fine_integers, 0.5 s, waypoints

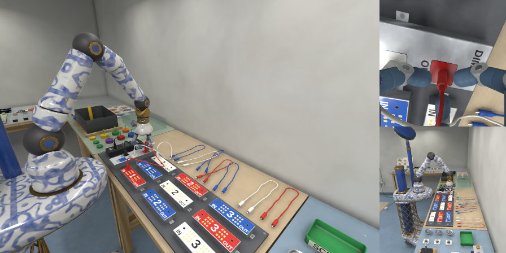R 459 89 58, -1 1 -100, 95 -30 -1, 28, tips 0 -22 133, 19 11 133, -19 11 133. Base. Camera 53 -718 538, 62 69 -37, 75 -66 1
45890,8877,5821,-25285,-18458,24,2790,0,-2217,13290,1867,1075,13296,-1914,1111,13277,0,0,0

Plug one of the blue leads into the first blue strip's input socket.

48407,11132,13340,-25283,-18458,19,2189,0,-1902,13262,1628,949,13288,-1667,922,13240,-1,-12,-5
